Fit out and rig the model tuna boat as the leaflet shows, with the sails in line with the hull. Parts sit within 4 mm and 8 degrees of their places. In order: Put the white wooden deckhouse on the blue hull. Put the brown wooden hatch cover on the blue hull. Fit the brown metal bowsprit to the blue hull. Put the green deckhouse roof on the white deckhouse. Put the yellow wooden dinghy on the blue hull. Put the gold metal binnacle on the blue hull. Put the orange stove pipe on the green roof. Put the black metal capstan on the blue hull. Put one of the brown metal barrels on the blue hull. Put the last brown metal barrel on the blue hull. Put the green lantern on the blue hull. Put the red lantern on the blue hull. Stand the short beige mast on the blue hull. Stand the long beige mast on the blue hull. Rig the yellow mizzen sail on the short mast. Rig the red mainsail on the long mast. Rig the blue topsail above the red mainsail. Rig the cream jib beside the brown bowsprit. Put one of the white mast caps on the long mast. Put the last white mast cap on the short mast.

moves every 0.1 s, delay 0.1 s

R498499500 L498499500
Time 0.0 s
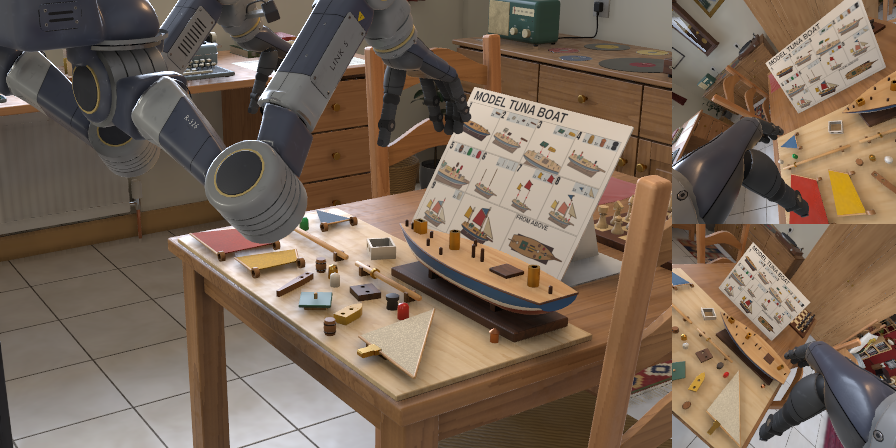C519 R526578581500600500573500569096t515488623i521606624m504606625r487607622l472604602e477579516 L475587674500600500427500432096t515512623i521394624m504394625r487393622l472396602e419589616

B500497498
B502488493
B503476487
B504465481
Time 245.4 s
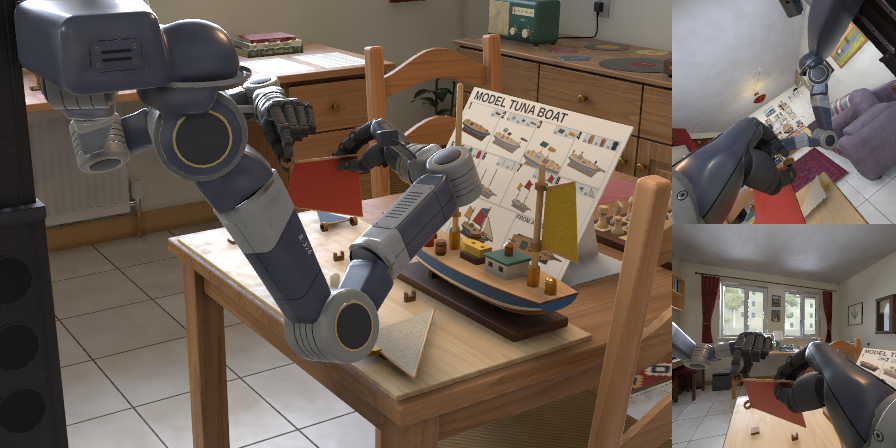C519 R503601630428551547506437577000t515539624i523554625m505553624r490543556l478541551e498628532 L480601633521565427481576562009t515470624i515437625m507457571r490459563l479461557e394605676

L498496503
L497492506m499499501r500501501l500500501
L496490509r500501501
L496488512
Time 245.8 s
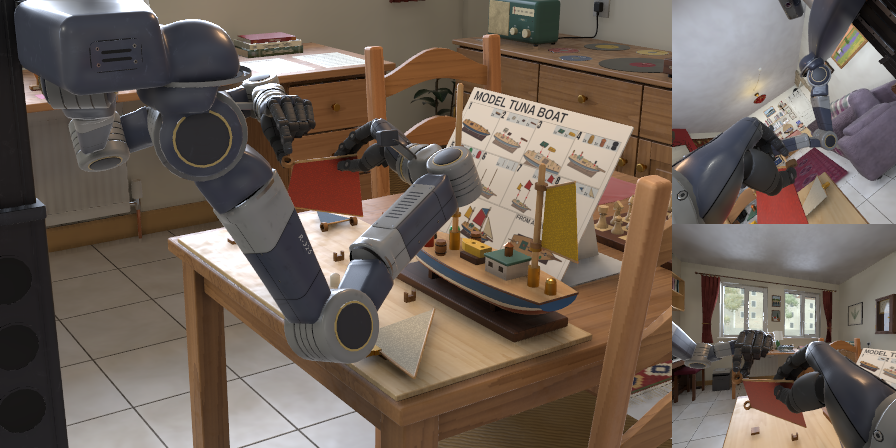C519 R503601630428551547506437577000t515539624i523554625m505553624r490543556l478542551e498628532 L479599634521565427481576562009t515471624i515436625m506457573r490459565l479461559e394604676

L496487514m500500501r500500501
L496487512r500500501e500490506
L497492507e499492504
hold
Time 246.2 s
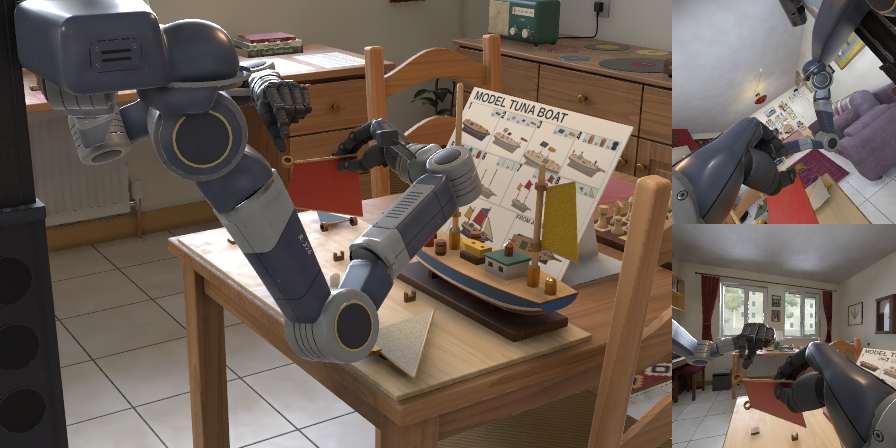C519 R503601630428551547506437577000t515539624i523554625m505553624r490543556l478542551e498628532 L478594640521565427481576562010t515471624i515436625m506457574r490460566l479461560e394601678

R499500499
hold
R500498498 L501499499
R504489495498503500500 L508496503501497500500
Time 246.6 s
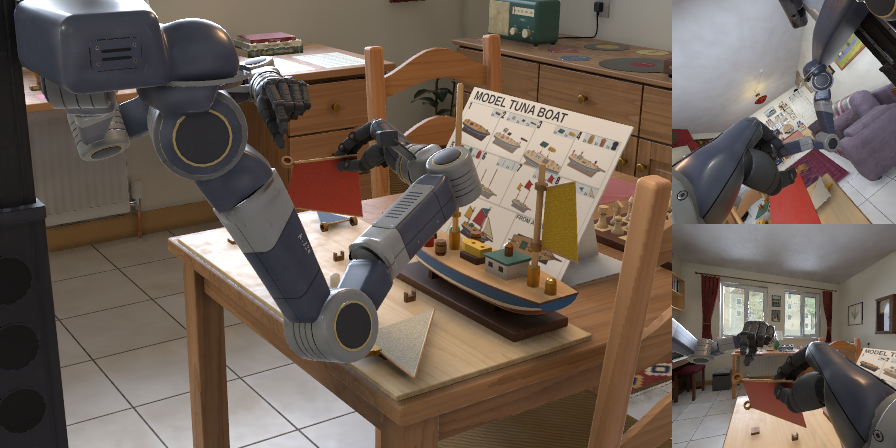C519 R503602630428551547506437577000t515539624i523554625m505553624r490543556l478542551e497628532 L478593641521565427481576562010t515471624i515436625m506457574r490460566l479461560e394600679

R508478490495507501500 L517493508503494501500e511497504
R513468486493511501500e513493490 L527491514504491503500e518495505
R516460483492513501500 L535489517505488504500e520488508
R518456481491515502500 L539487519505487504500e520480511
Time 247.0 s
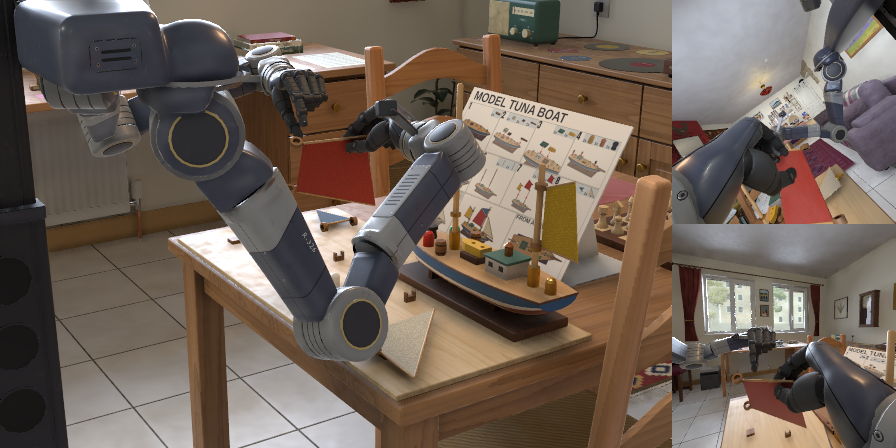C519 R507591626433554551516443581000t515539624i523554625m505553624r490543556l478542551e501626530 L487590646527568432472573562010t515471624i515436625m506457574r490460566l479461560e398599680

R519456482491515502500t500511496m500494497 L540486520506486503500e520477511
R522456484490515502500 L541486520506486503500e521475510
R524456486490515502500 L541486520506486504500e522475508
R527458489491516503500 L542486521506486504500e523474506
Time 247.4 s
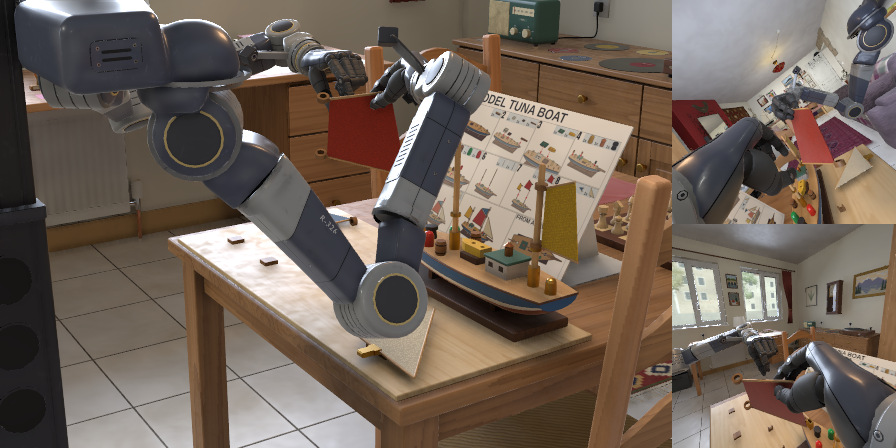C519 R517572619444560557536456582000t515539624i523554625m506553624r490543556l478542551e512617526 L505585656535575444456566561010t515471624i515436625m506457574r490460566l479461560e407589685

R529460492490516503500 L542486521506485503500e524473505
R532461495490515502500 L541486521506485504500e525472503
R534462497490515502500 L540486520506486504500e527474500
R535463499491516502500 L538487519506487503500e526474498
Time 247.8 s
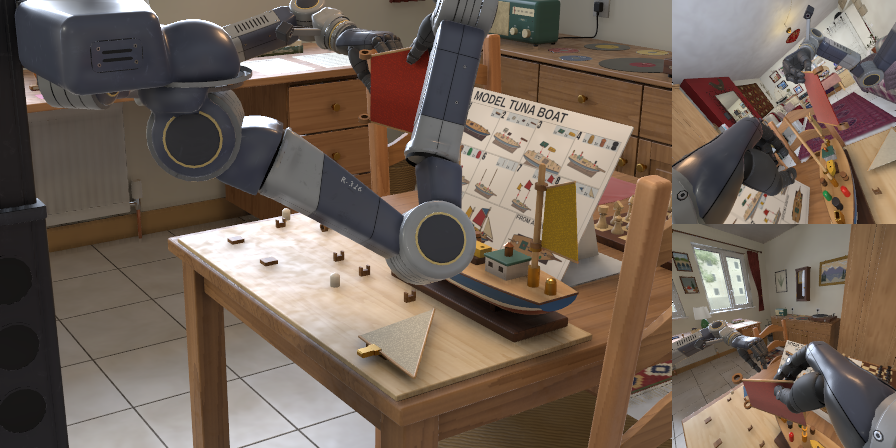C519 R531555616456567559556470577000t515539624i523554625m506553624r490543556l478542551e526599525 L524579666540582459440557555010t515471624i515436625m506457574r490460566l479461560e417577687

R536464501491516501500 L535489517505488503500
R537465502490516501500 L527491514504490502500
R537466502490515502500 L518493509504493501500
R534467501491514502500 L508496505
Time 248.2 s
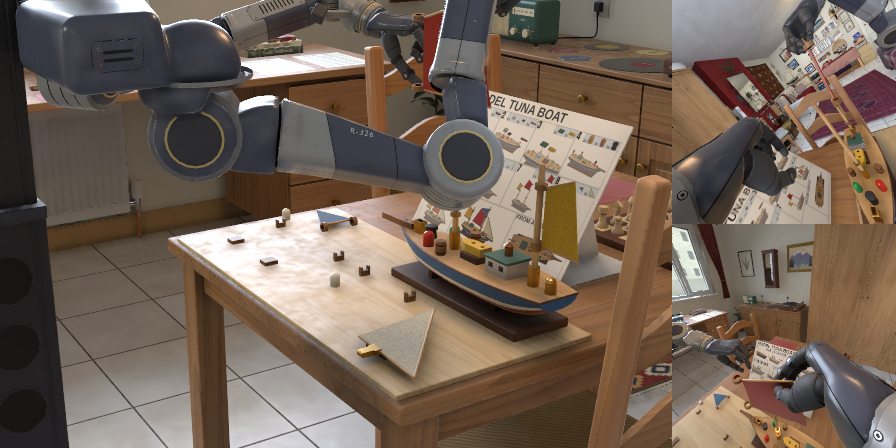C519 R548540617467575558574482565000t515539624i523554625m506553624r490543556l478542551e534575527 L538575673542586470429551549010t515471624i515436625m506457574r490460566l479461560e428568685

R529472501492513501500 L502499501501498500500
R518489501495509500500 L499500500500499500500
R507506500498504500500
R502509499 L499499499
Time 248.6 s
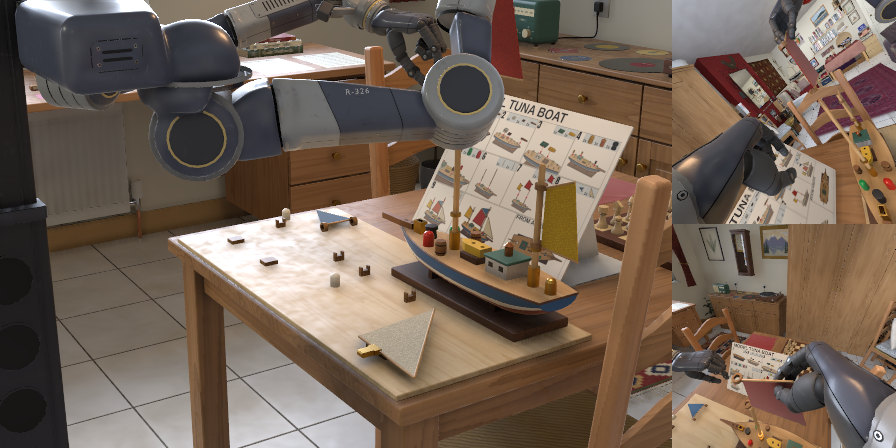C519 R559532617475580554584490554000t515539624i523554625m506553624r490543556l478542551e535558531 L539575674542587473428550548010t515471624i515436625m506457574r490460566l479461560e430566685

hold
hold
hold
hold
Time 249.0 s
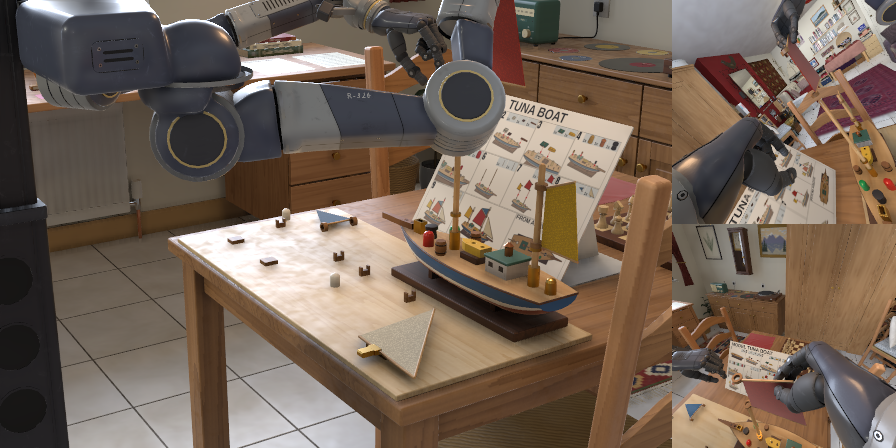C519 R560534617475580555584490553000t515539624i523554625m506553624r490543556l478542551e535559531 L540575674542587473428550548010t515471624i515436625m506457574r490460566l479461560e430566685

hold
hold
hold
L498499499
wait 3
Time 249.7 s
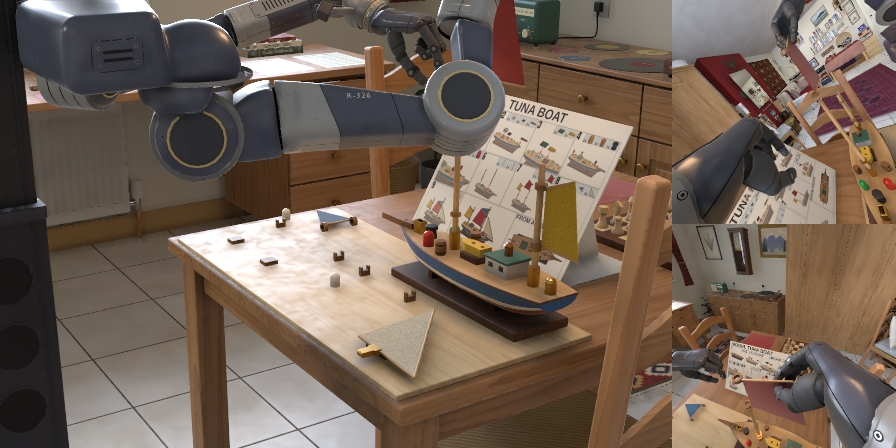C519 R560534617475580555584490554000t515539624i523554625m506553624r490543556l478542551e535559531 L539575674542586473428550548010t515471624i515436625m506457574r490460566l479461560e429566685

R499502500499501500500
R499505500
R499507500499501501500
R499507499
R499506499
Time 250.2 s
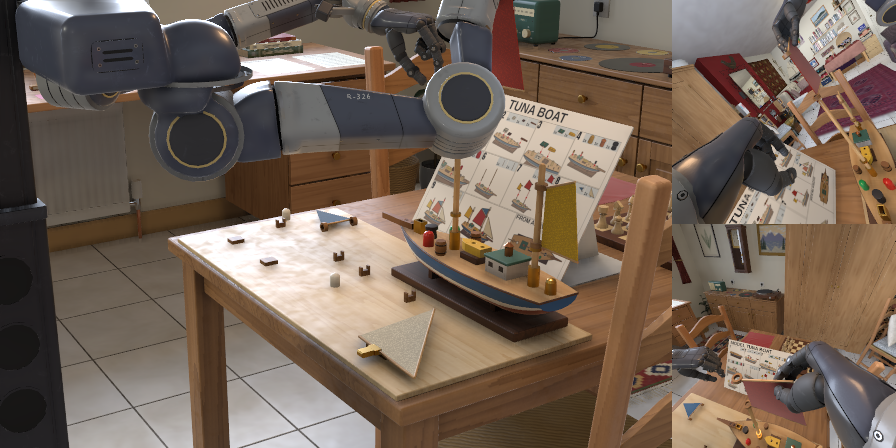C519 R560536617475581554585491553000t515539624i523554625m506553624r490543556l478542551e535560531 L539575674542586473428550548010t515471624i515436625m506457574r490460566l479461560e429566685

R499505499
R499506499e501504496
R499508499
R499514499
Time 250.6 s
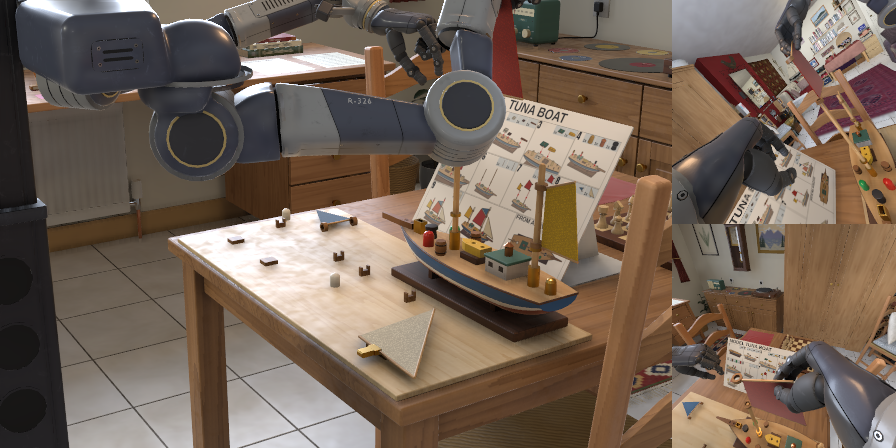C519 R560539618475581554585492552000t515539624i523554625m506553624r490543556l478542551e535562530 L539575674542586472428550548010t515471624i515436625m506457574r490460566l479461560e429566685

R500521499
R500526499
R499529498
R499530499
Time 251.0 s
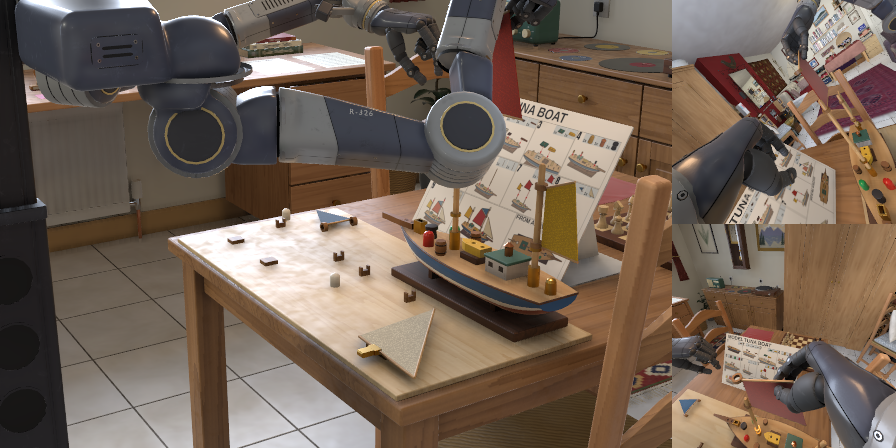C519 R560548617475581554585492552000t515539624i523554625m506553624r490543556l478542551e535570528 L539575674542586473428550548010t515471624i515436625m506457574r490460566l479461560e429566685

R499530499 L499499499
R499526499e497519493
R499521499
R499511499
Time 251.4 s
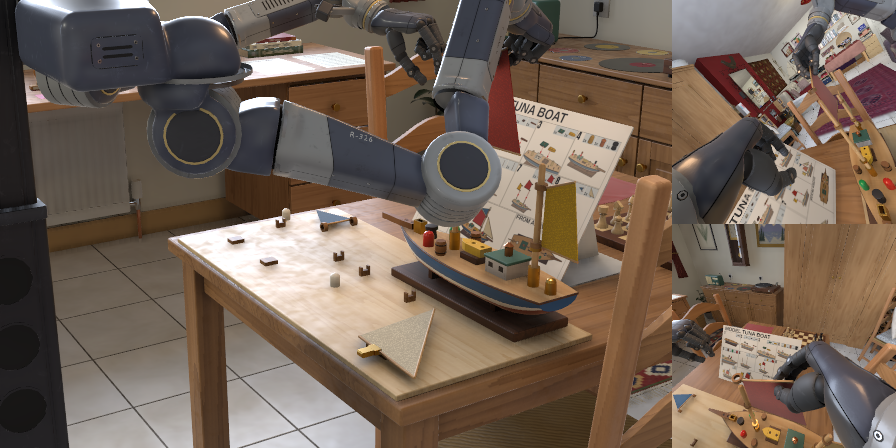C519 R560561617475580554585492552000t515539624i523554625m506553624r490543556l478542551e533580525 L539575674542587473428550548010t515471624i515436625m506457574r490460566l479461560e429566685

hold
hold
R499502499
R499505499
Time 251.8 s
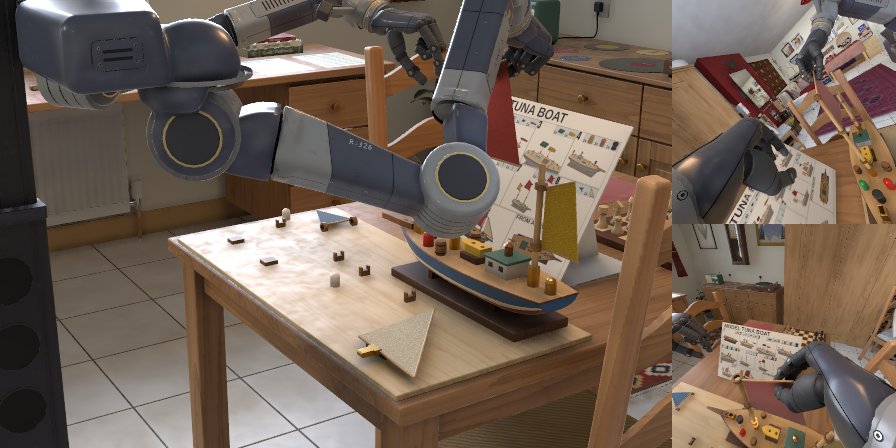C519 R560564617475580554585492552000t515539624i523554625m506553624r490543556l478542551e533582524 L539575674542586473428550548010t515471624i515436625m506457574r490460566l479461560e429566685

R500506499
R500505499
R499506499
R498507500
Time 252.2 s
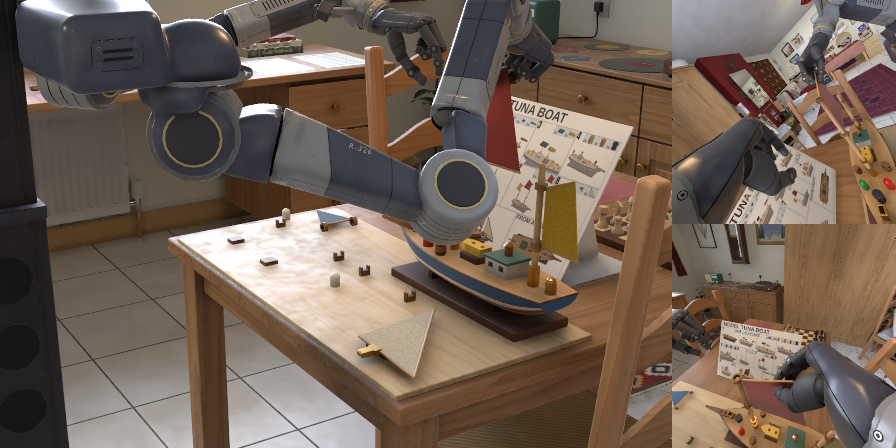C519 R560567617475580554585492552000t515539624i523554625m506553624r490543556l478542551e532584523 L539575674542586473428550548010t515471624i515436625m506457574r490460566l479461560e429566685

R499513500
R499519499
R499523499
R499524499
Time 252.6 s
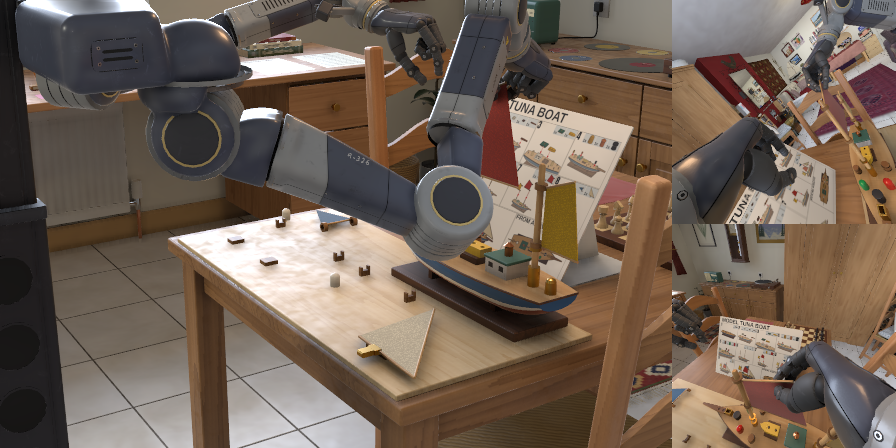C519 R560574617475580554585492552000t515539624i523554625m506553624r490543556l478542551e531588523 L539575674542586473428550548010t515471624i515436625m506457574r490460566l479461560e429566685

R499524499e494515494
R499524499
R499523499
R499521499
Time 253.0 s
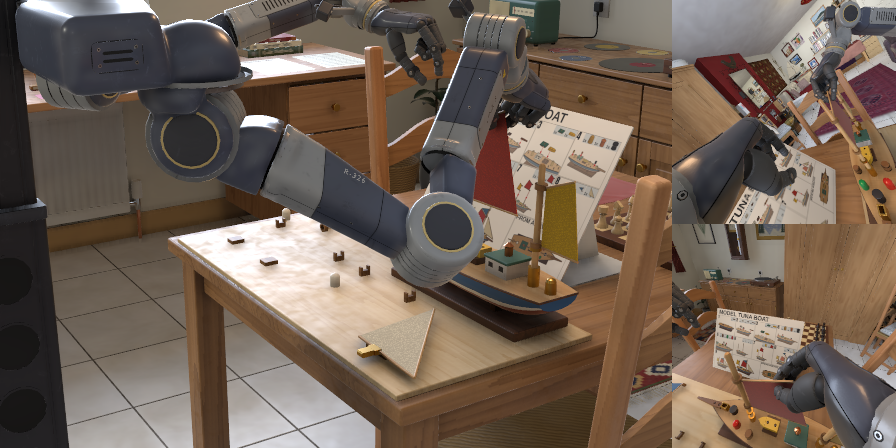C519 R560584617475580554585492553000t515539624i523554625m506553624r490543556l478542551e528596520 L539575674542587473428550548010t515471624i515436625m506457574r490460566l479461560e429566685

R499515499
R499509499
R499504499
hold
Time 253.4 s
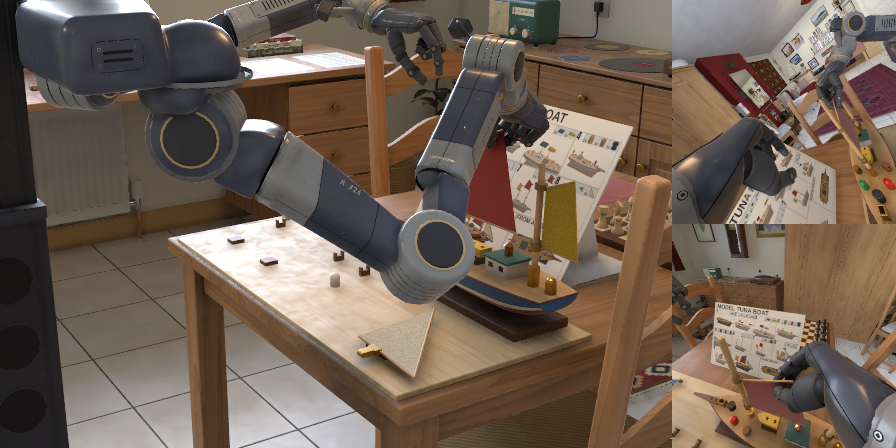C519 R560590617475580554585492552000t515539624i523554625m506553624r490543556l478542551e525601519 L539575674542586473428550548010t515471624i515436625m506457574r490460566l479461560e429566685

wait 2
Rt500505499i499497499m500496499
Rt500501500i500499500m500499500
Rt500499500i500502500m500502500
Rt500498500i500503500m500503500
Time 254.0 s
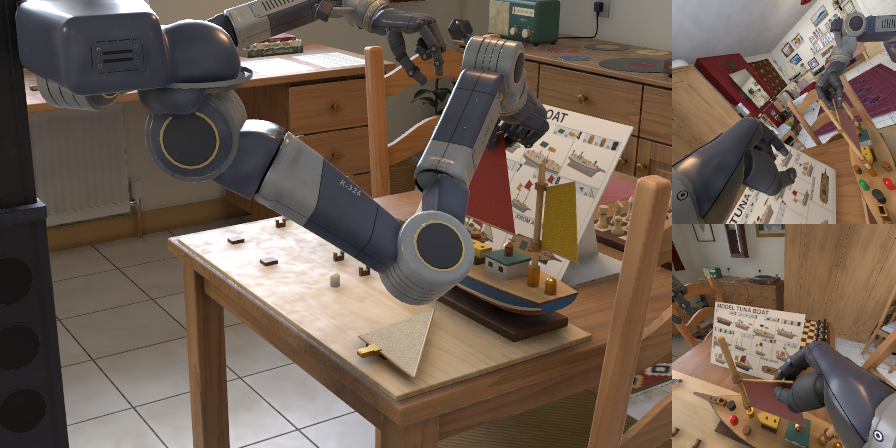C519 R560591617475580554585492552001t515538624i523554625m506553625r490543556l478542551e525601519 L539575674542586473428550548010t515471624i515436625m506457574r490460566l479461560e429566685

Rt500497500i500504500m500504500
Rt500494500i500507500m500507500r500499502l500499501
Rr500496503l500498505
Ri500504500m500505500r500499505l500499504
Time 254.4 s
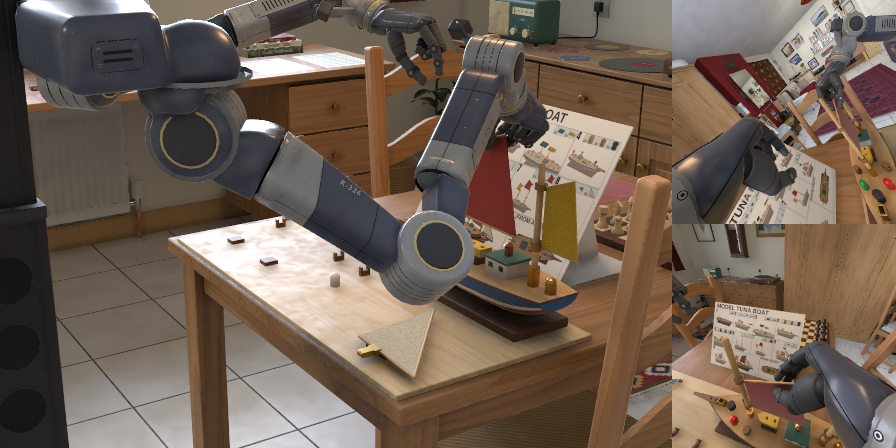C519 R560591617475580554585492552009t515534624i523559625m506558625r490543556l478541551e525601519 L539575674542586473428550548010t515471624i515436625m506457574r490460566l479461560e429566685

Rr500499503l501498504
Rr500501505l501499504
Rt500499500l501499504
Rr500501503l500501503
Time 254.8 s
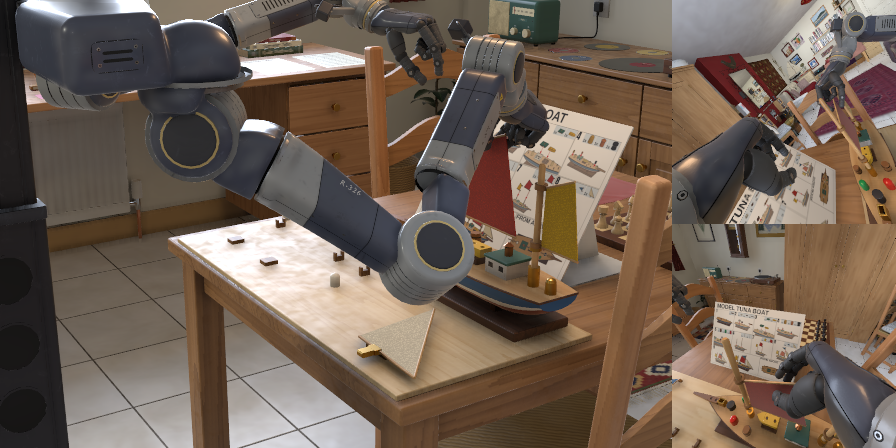C519 R560591617475580554585492552017t515531624i523563625m506563625r490541561l479539556e525601519 L539575674542586473428550548010t515471624i515436625m506457574r490460566l479461560e429566685

Rr500500502l500500501
Rl500500501
hold
R500497498r500499501 L494504500500498501500
R501492495 L486512502500494503500
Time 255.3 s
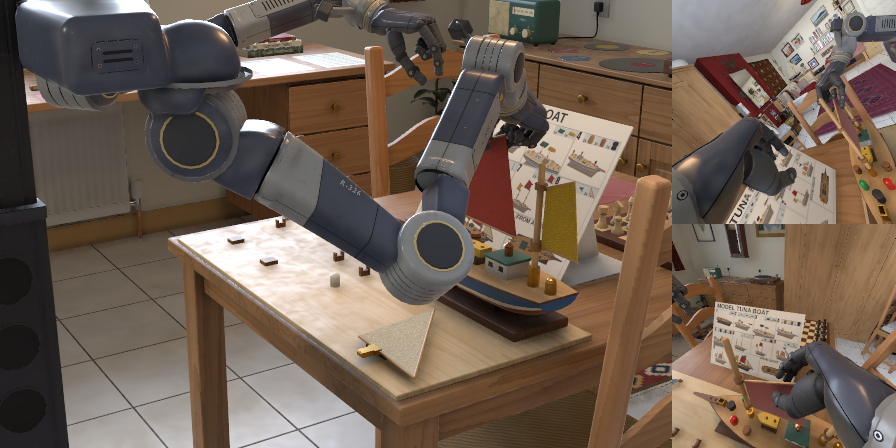C519 R560591617475580554585492552017t515530624i523563625m506563625r490541565l479539560e525601519 L539575674542586473428550548010t515471624i515436625m506457574r490460566l479461560e429566685

R503486491 L477520505500490505500e467504508
R504482489 L469526507500486507500e460501509
R504481488 L465531508500484508500e455502506
R505482487 L464533508500483508500e456498504
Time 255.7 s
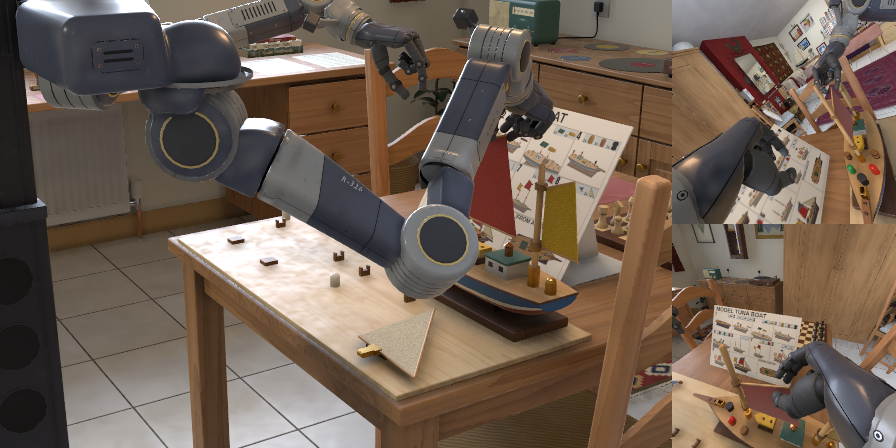C519 R562586614475580554585492552017t515530624i523563625m506563625r490540566l479539560e526598518 L531583677539590479418544537010t515471624i515436625m506457574r490460566l479461560e416567688

R504486490 L465533508500483508500e460492501
R502494495500500501500 L466534510500483509500e466487499
L468532512500483509500
R499501499 L470536514500483509500
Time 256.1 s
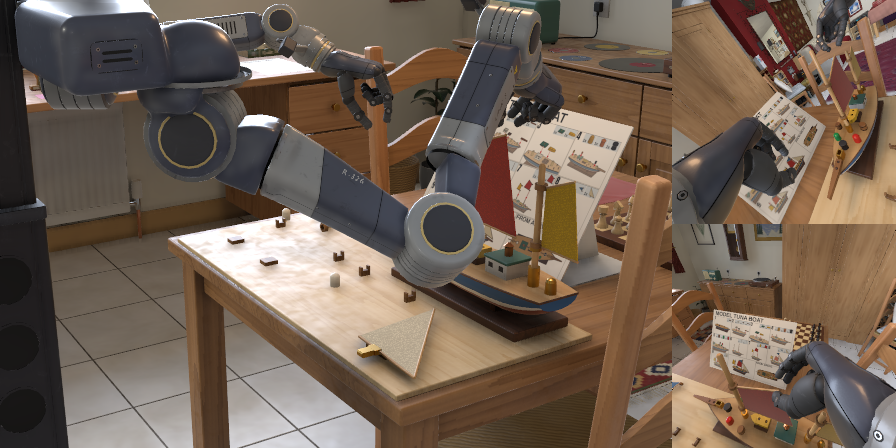C519 R563580610475580554585492552017t515530624i523563625m506563625r490540566l479539560e528594517 L515598681532594488407534514010t515471624i515436625m506457574r490460566l479461560e398564689

L475535516500483509500
L478536519501483509500e496479498
L481536522501483509500e502477498
L483537524500483509500e509481499
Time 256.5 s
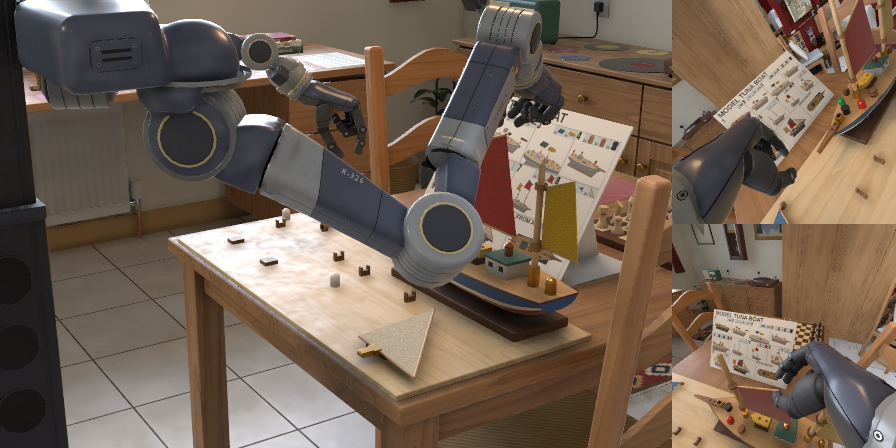C519 R563580610474580554585492552017t515530624i523563625m506563625r490540566l479539560e528595517 L504614689521598495403521489010t515471624i515436625m506457574r490460566l479461560e390557688

L486537526500483509500t500501500i500499500
L488537528500483508500
L489538528501483508500
L489537527501484508500
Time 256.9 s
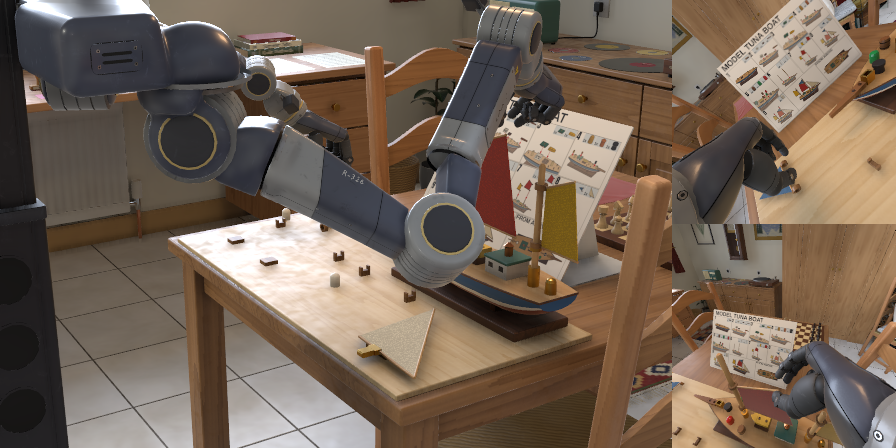C519 R563580610474580554585492552017t515530624i523563625m506563625r490540566l479539560e528595517 L497631701509600498407508464011t515471624i515435626m506457574r490460566l479461560e395552688

L492532520500488506500e518511503
L496526510500493503500
L498517502
hold
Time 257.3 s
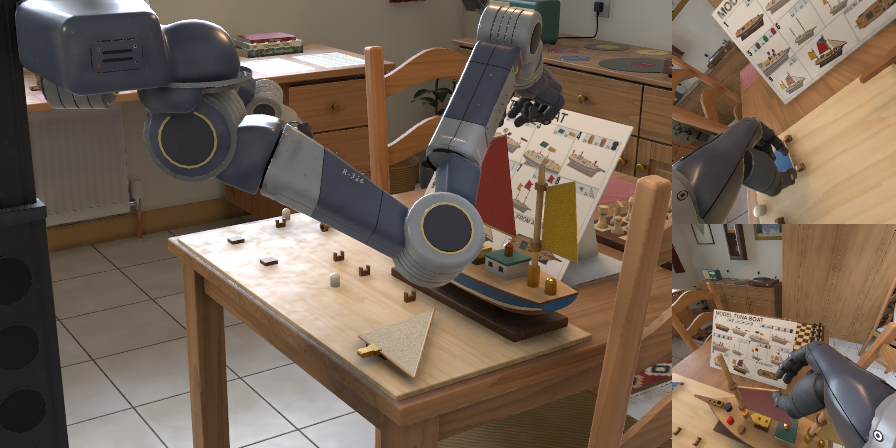C519 R563580611474580554585492552017t515530624i523563625m506563625r490540566l479539560e528595517 L494646710501600499414500448011t515472624i515435626m506457575r490460566l479461560e402556689

L499500499
hold
hold
L500504499501500501500
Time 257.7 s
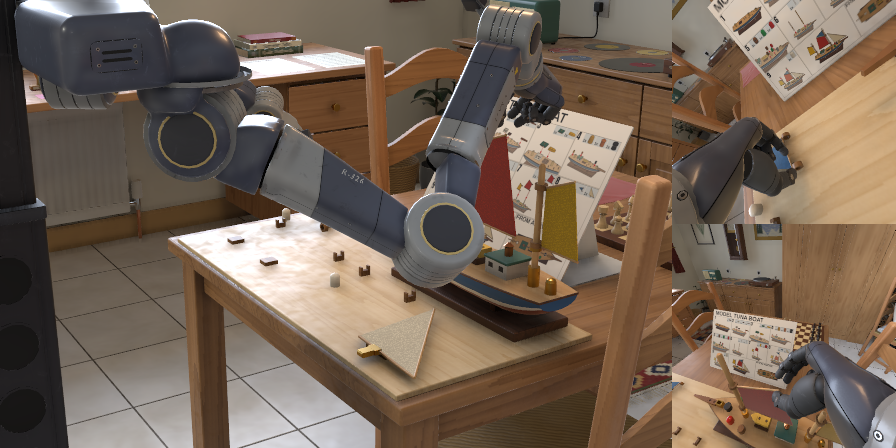C519 R563580610474580554585492552017t515530624i523563625m506563625r490540566l479539560e528595517 L493647710501600500415500448011t515472624i515435626m506457575r490460566l479461560e402558689

L500509498t500499500i500501500
L500511498t500495499i500505499m500500498r500500499l500500499
L499510499t500498500i500502500m500500499r500501500l501500500
L499510499t500497499i500503499r500500499l500500499
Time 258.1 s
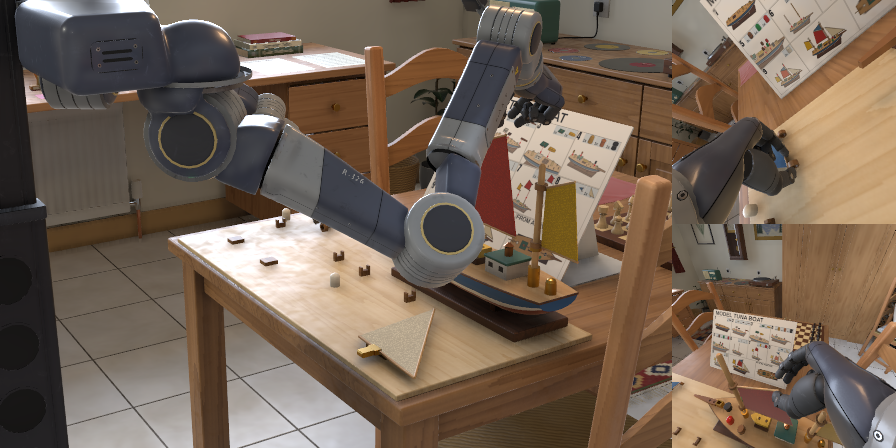C519 R563580610474580554585492552017t515530624i523563625m506563625r490540566l479539560e528595517 L493651710500600500415500448007t515469624i516437625m506457573r490460566l478461559e403560689

L499510499t500500501i500499500m500500501r500500501l501500500
L500506499t500498499i500503499m500499500r500500499
Lt500497499i500504499m500500497r500500497l500499498
Lt500501500i500499500m500500501r500500501l500500501
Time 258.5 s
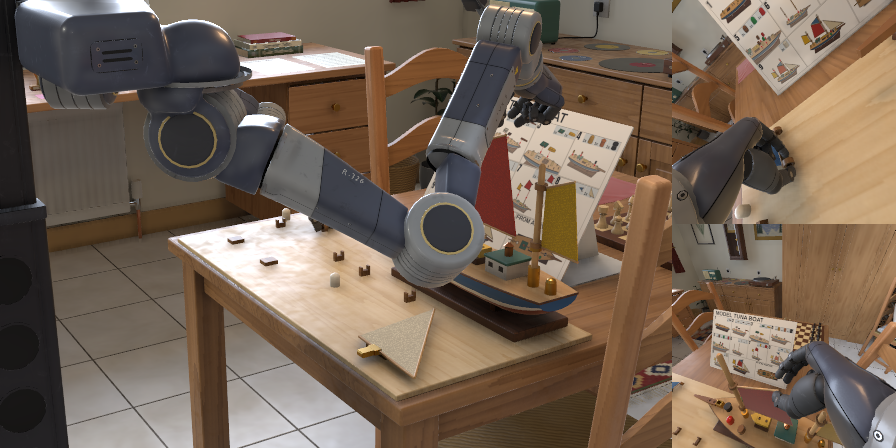C519 R563580610474580554585492552017t515530624i523563625m506563625r490540566l479539560e528595517 L493655710500600500415500448005t515467624i516439625m506456573r490460565l479461559e403563689

Lt500499501i500500501r500500501l500500501
Li500501501m500500502r500500502
L499499499t500497501
Lt500496500i500504500
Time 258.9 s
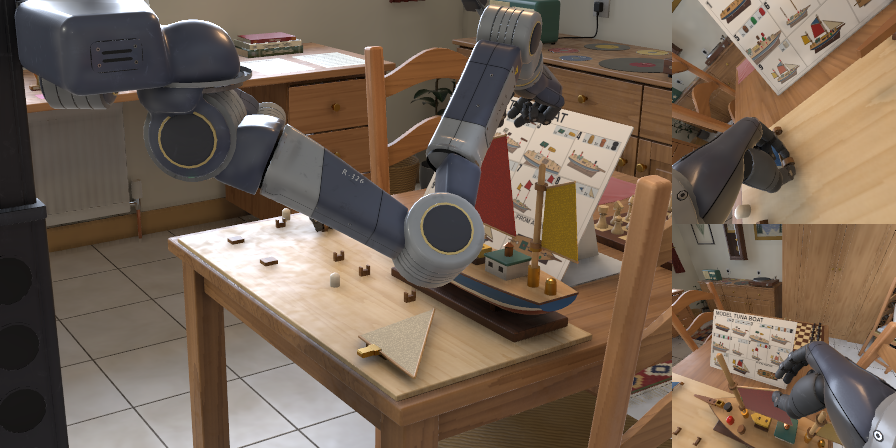C519 R563580610474580554585492552017t515530624i523563625m506563625r490540566l479539560e528595517 L493655710500600500415500448003t515466624i516440625m506457574r490460566l479461560e404563689

Lt499495500i500504500
Lt500495500i501504500
Lt500496500i501505500
Lt500498500i500503500
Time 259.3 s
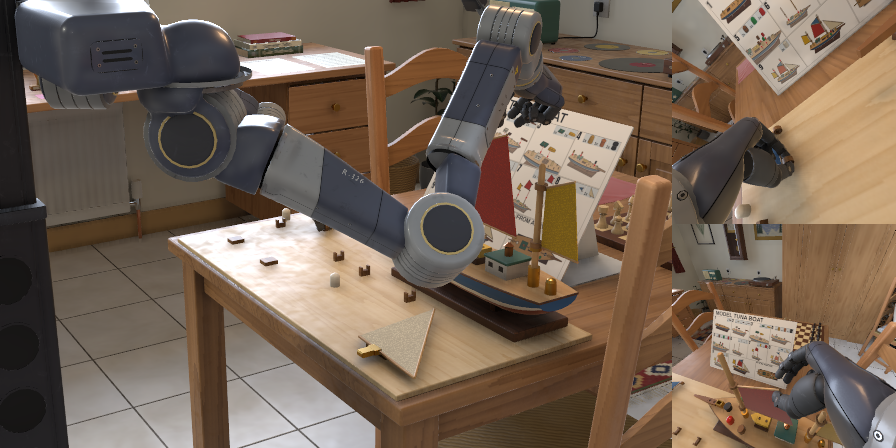C519 R563580610474580554585492552017t515530624i523563625m506563625r490540566l479539560e528595517 L493655710500600500415500448000t515462625i516444626m506457574r490460566l479461560e403563689

Lt500496498i500504498m500500499r500500499l500500499
Lt501494498i501505498m500500497r500500497l500500497
Lt501492498i501506498
Lm500500497r500500497l501500497
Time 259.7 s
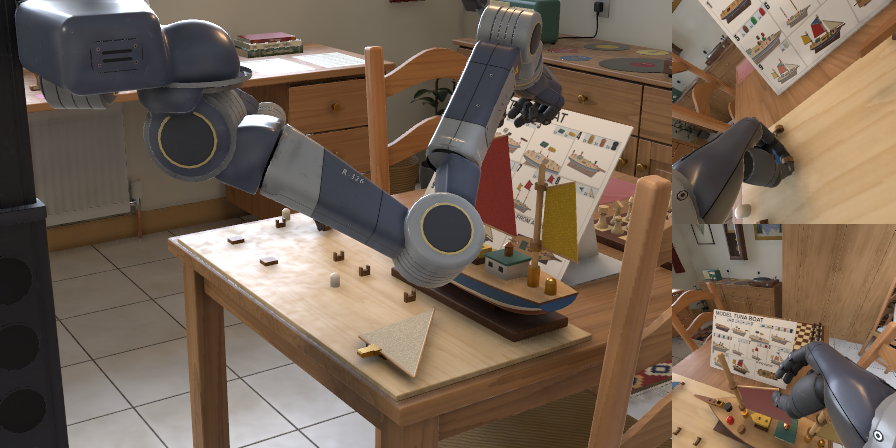C519 R563580610474580554585492552017t515530624i523563625m506563625r490540566l479539560e528595517 L493655710500600500415500448000t515461624i516445625m506456572r490460564l478461558e403563689

Lm500500497r500500497l501499498
Lm500500497l501499498
hold
R498499500500499499500 Li501507498m500500497r500499498l500499498
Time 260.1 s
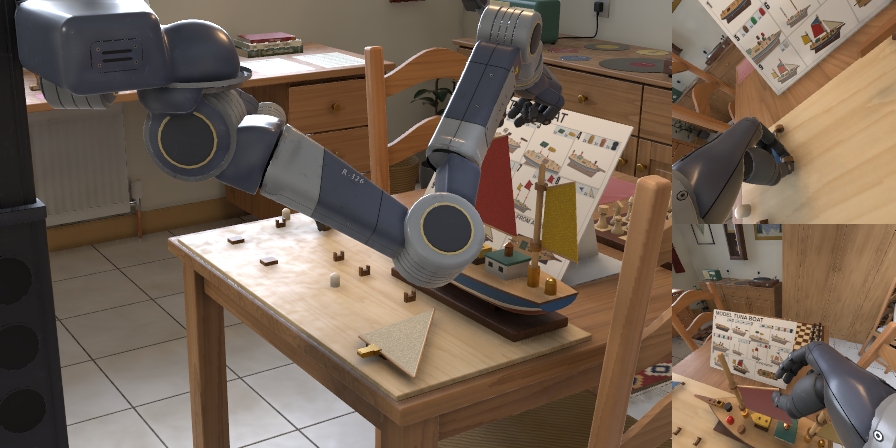C519 R563580610474580554585492552017t515530624i523563625m506563625r490540566l479539560e528595517 L493655710500600500415500448000t515460625i516445626m506456569r490460561l479460555e403563689

R493496503503494498500 L499496499
R486492507505489496500i500501500 L499493499e503494500
R483490509507486495500 L500487499e503490500
R482489510507485495500 L500481498e499486499
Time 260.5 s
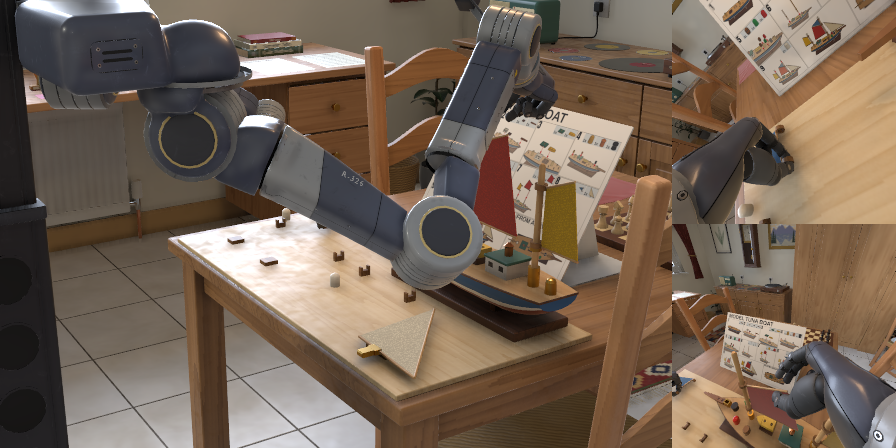C519 R559578613472579554578486561018t515530624i523563625m506563625r490540566l479539560e527596518 L493653710500600501415500448000t515460625i516446626m506456566r490459559l479459553e403562689

R482490510507485495500 L499475496499502499500e495486499
R482490510508485495500t500499500m500501500 L499472493499505497500e489484498
R482489510508485494500 L500471487498510495500e485489498
R482491510507484494500 L499476481497514493500e478501498
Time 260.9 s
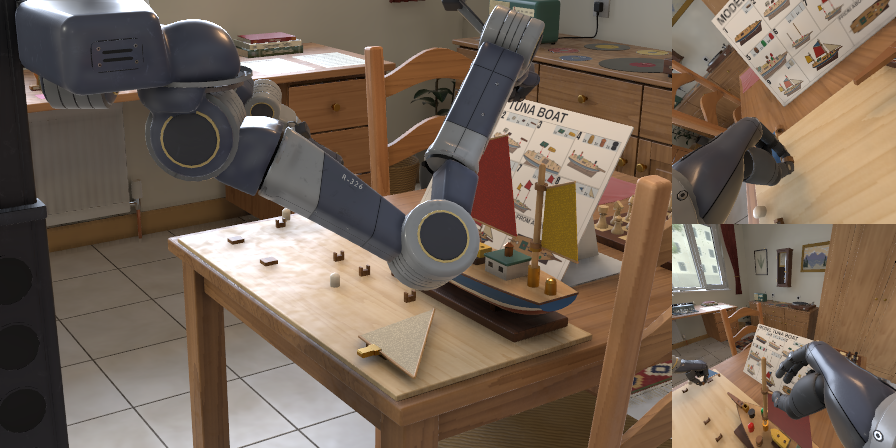C519 R552574618465575556561473575019t515530624i523564625m506564625r490540566l479539560e527598521 L493642708503600500412502453000t515460625i516446626m506456566r490459559l479459553e400555689

R482490511507484495500 L500477480496515491500
R482490511507485495500i500501500 L500478480496516491500
R482490511508485495500 L500478479496516491500
R481489511508484495500 L500478479497516491500
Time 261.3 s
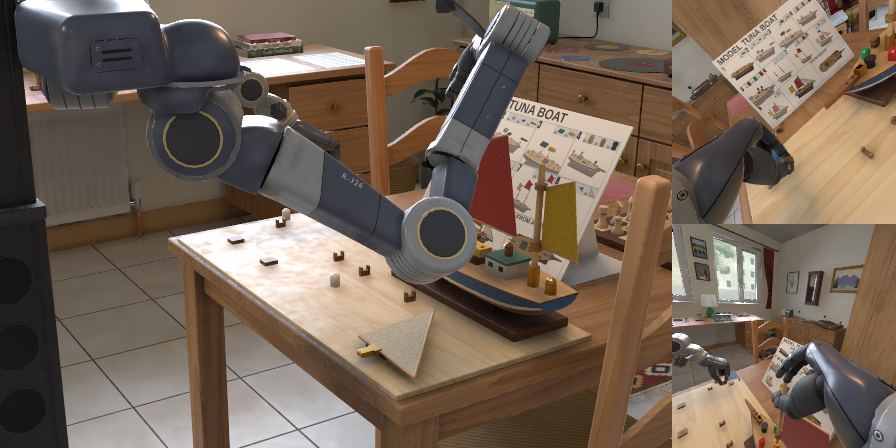C519 R544569623458573554539460583019t515530624i523564625m506564625r490540566l479539560e527598526 L494632699514599492404512473000t515460625i516446626m506456566r490459559l479459553e389559688

R482490510507485495500 L500478479497516491500
R482490510507485495500t500499500m500501500 L500478480497517491500
R482490510507485495500 L500479480497517491500
R482490511507484494500 L500479480496516492500e498521496
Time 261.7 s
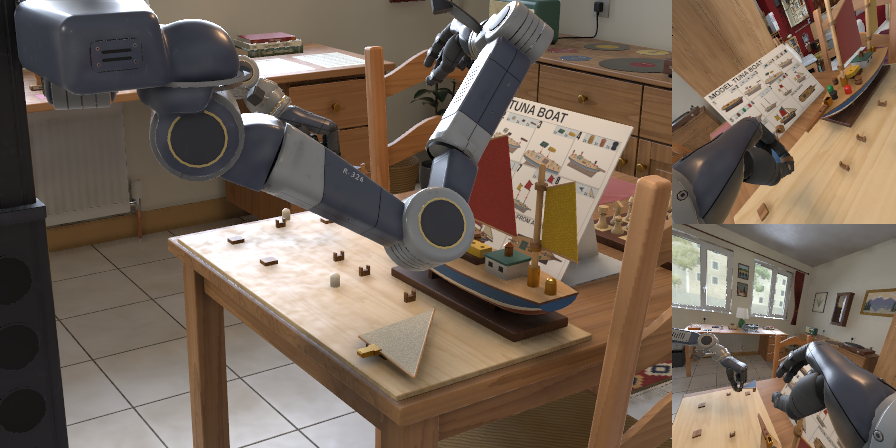C519 R536565628451571551515449585020t515529624i523565625m506565625r490540566l479539560e527597533 L495623690525595483403524496000t515460625i516446626m506456566r490459559l479459553e381572685

R482489511508484494500 L500479479496516492500e504517498
R482489510507485495500i500501500 L500478479496516491500e505517498
R482490510507485495500 L501479479497516491500e509516499
R482491510507486495500 L501479480497516491500e511513500
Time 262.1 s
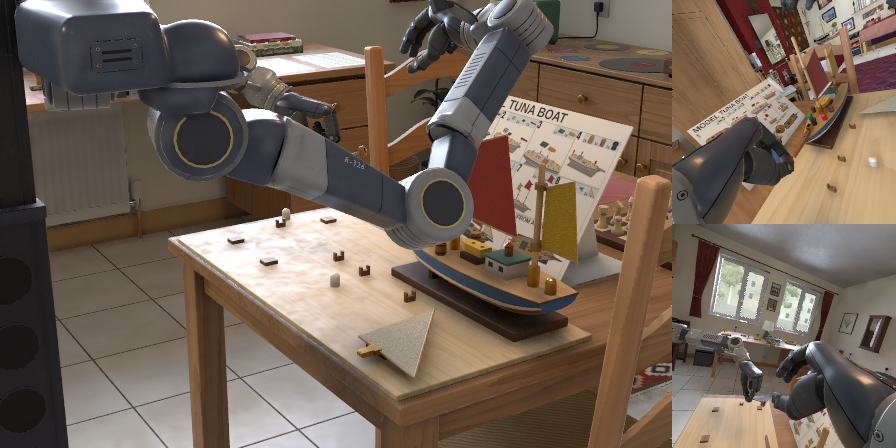C519 R528561633446570547491440579021t515529624i523565625m506565625r490540566l479539560e527593541 L495613681531590471409537518000t515460625i516446626m506456566r490459559l479459553e381581683

R484498510505490497500 L501479479496516491500
R487505508502495498500 L501479479496516492500
R492505503501498499500 L501479479496516492500
L501478479497516491500
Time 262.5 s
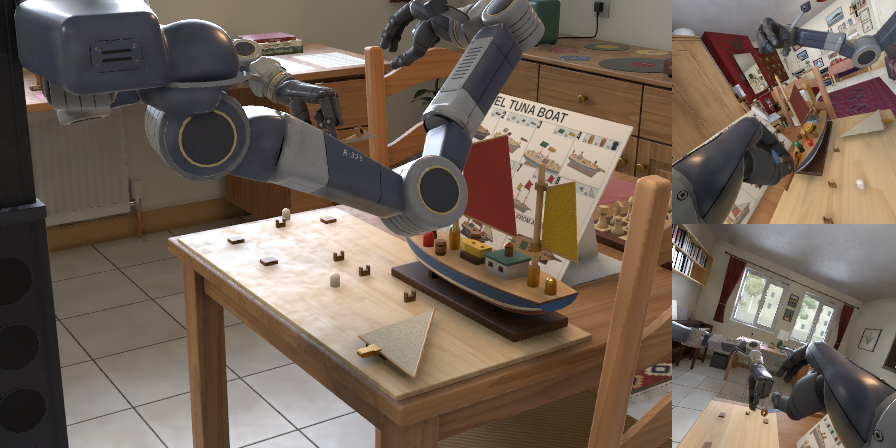C519 R522561637443570544478436574021t515529624i523566625m506565625r490540566l479539560e526591548 L496604672534584458421550536000t515460625i516446626m506456566r490459559l479459553e386586683

L501478479497516491500e519503503
L501479479496516492500e521500504
L502479479496516492500
L502479479497516491500e526506501
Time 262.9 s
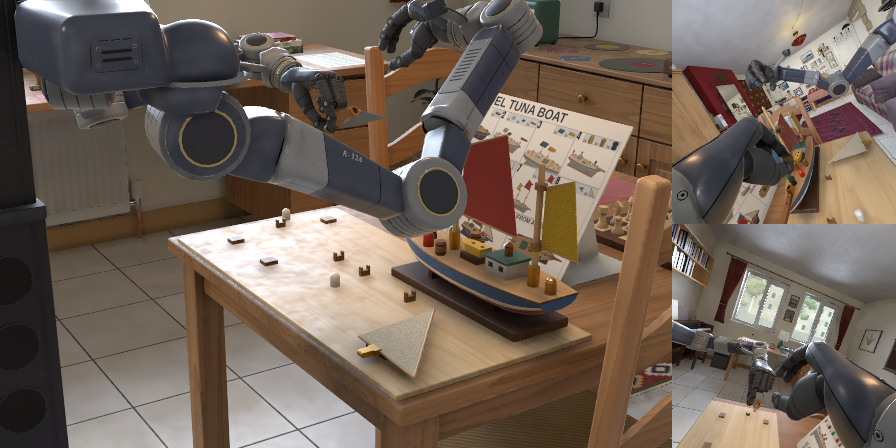C519 R521561637443570544478436573021t515529624i523566625m506565625r490540566l479539560e526592548 L496595663533577446439561550000t515460625i516446626m506456566r490459559l479459553e393588684

L502479479497516491500e528511498
L502479479496516492500e530508498
L502479479496516492500e532507497
L501479480497516492500e532506496
